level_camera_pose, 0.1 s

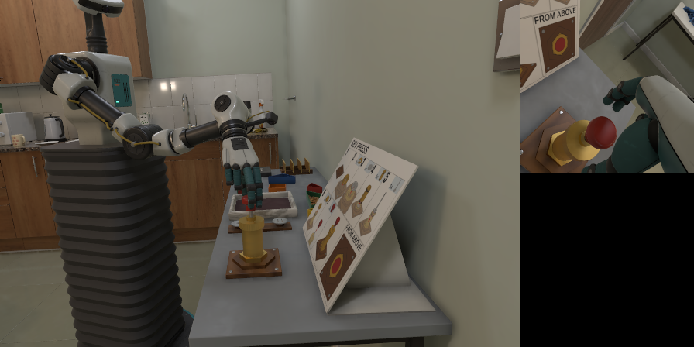R -35 216 764, 0 100 -1, 25 -1 -97, 80, tips 15 -1 125, 24 94 126, 6 94 125, -10 40 64, -22 40 58. Base. Camera 383, -1 21 98, 100 5 0
R491554441500600499525499403080t500500500i500500500m500500500r500500500l500500500 B500500500

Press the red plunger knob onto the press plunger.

R491550441502600498525497403080t500499500i500501500m500501500r500500502
